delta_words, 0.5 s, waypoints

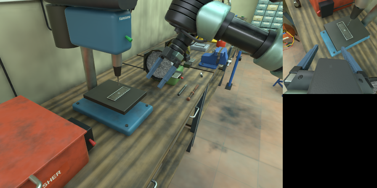R 58 327 619, -56 78 -29, -46 0 89, 80. Camera 1312, 1 54 84, 100 -2 0

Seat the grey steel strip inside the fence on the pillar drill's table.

R right 4 near 1 cw 1
